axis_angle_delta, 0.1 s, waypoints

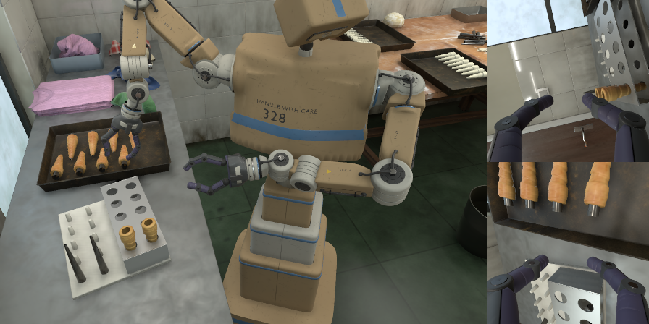R 200 -558 116, 28 -33 -90, -47 77 -43, 50, tips 0 -34 146, 0 33 147. L 361 -236 227, 32 -94 -9, 12 13 -98, 37, tips 0 27 146, 0 -27 146. Base. Camera 1025 70 863, -75 -19 -63, -24 97 0

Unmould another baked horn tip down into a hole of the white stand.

right position: -4.5 -1.2 -1.6; rotation: -0.04 0.96 -0.26 18.5; gripper: 5.1; thumb: 0.0 0.0 0.0; index: 0.0 0.0 0.0
left position: -0.5 -1.1 0.2; rotation: 0.28 -0.94 -0.18 5.7; gripper: 3.8; thumb: 0.0 0.0 0.0; index: 0.0 0.0 0.0
base: 0.0 0.0 0.0
